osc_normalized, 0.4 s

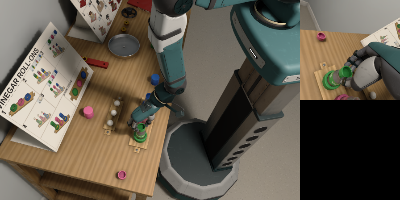R 441 80 102, 0 3 -100, 99 12 0, 23, tips 14 28 124, 24 67 125, 6 65 125. Base. Camera 577 514 987, -18 -52 -84, -97 22 8

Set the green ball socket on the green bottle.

[0.000, 0.000, -0.026, 0.000, 0.000, 0.000, 0.84, 0.000, 0.000, 0.000, 0.000, 0.000, 0.000, 0.000, 0.000, 0.000, 0.000, 0.000, 0.000]
